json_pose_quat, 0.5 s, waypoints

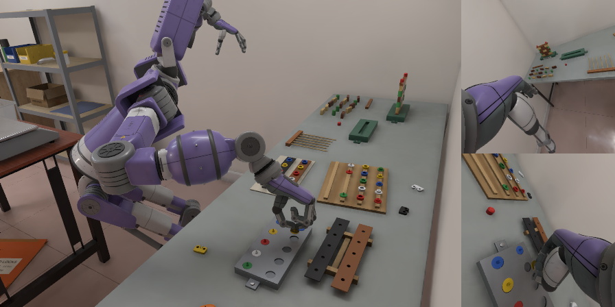R 401 -583 43, -8 -30 -95, 97 -25 0, 0, tips 18 38 106, 19 52 108, 6 44 69, -10 41 61. L 391 349 309, 0 0 -100, -100 0 0, 96, tips 15 12 123, 21 -106 124, 4 -106 125, -13 -107 122. Camera 202 -1178 541, 9 90 -43, 99 -13 -6
{"right": {"position": [0.401, -0.583, 0.043], "rotation": [0.097, 0.780, 0.606, -0.124], "gripper": 0.000, "thumb": [0.018, 0.038, 0.106], "index": [0.019, 0.052, 0.108], "middle": [0.006, 0.044, 0.069], "ring": [-0.010, 0.041, 0.061]}, "left": {"position": [0.391, 0.349, 0.309], "rotation": [0.000, 0.707, -0.707, 0.000], "gripper": 0.096, "thumb": [0.015, 0.012, 0.123], "index": [0.021, -0.106, 0.124], "middle": [0.004, -0.106, 0.125], "ring": [-0.013, -0.107, 0.122]}}

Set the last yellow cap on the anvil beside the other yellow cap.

{"right": {"position": [0.399, -0.587, 0.039], "thumb": [0.018, 0.041, 0.105], "index": [0.019, 0.049, 0.107], "middle": [0.006, 0.043, 0.069]}}
